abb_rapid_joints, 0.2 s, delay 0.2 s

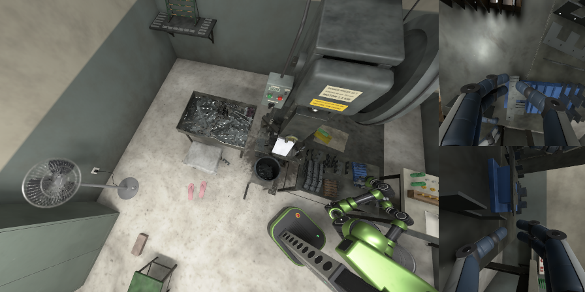R joints -8 17 82 26 -74 -48, 682 6 751, 57 78 -26, 15 21 97, 16, tips 0 -17 145, 12 16 146, -12 16 146. L joints -13 21 100 -31 -93 -136, 607 154 792, 0 0 -100, 77 64 0, 11, tips 0 15 146, 12 -13 147, -12 -13 147. Torso joints 472. Base. Camera -281 757 2167, 15 31 -94, 76 -64 -9
T_ROB_R: MoveAbsJ [-7.8,16.7,81.6,25.6,-74.0,-48.3], vmax, fine, tool0;
T_ROB_R: g_MoveTo 15.5;
T_ROB_R: Set_thumb [0.0,-16.9,145.3];
T_ROB_R: Set_index [11.5,15.9,146.2];
T_ROB_R: Set_middle [-11.5,15.6,146.5];
T_ROB_L: MoveAbsJ [-13.4,20.5,99.7,-31.0,-92.7,-136.1], vmax, fine, tool0;
T_ROB_L: g_MoveTo 11.2;
T_ROB_L: Set_thumb [0.0,14.9,145.7];
T_ROB_L: Set_index [11.5,-13.2,146.9];
T_ROB_L: Set_middle [-11.5,-13.5,147.0];
Set_torso [472.0];
Set_base [0.0,0.0,0.0];

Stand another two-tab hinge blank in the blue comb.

T_ROB_R: MoveAbsJ [-8.4,17.9,80.1,25.2,-74.0,-48.2], vmax, fine, tool0;
T_ROB_R: g_MoveTo 15.6;
T_ROB_R: Set_thumb [0.0,-17.2,144.8];
T_ROB_R: Set_index [11.5,15.7,146.3];
T_ROB_R: Set_middle [-11.5,15.4,146.5];
T_ROB_L: MoveAbsJ [-13.8,20.0,98.7,-31.1,-91.8,-135.1], vmax, fine, tool0;
T_ROB_L: Set_thumb [0.0,14.6,145.0];
T_ROB_L: Set_index [11.5,-13.8,146.1];
T_ROB_L: Set_middle [-11.5,-14.1,146.2];
Set_base [0.1,0.0,0.0];
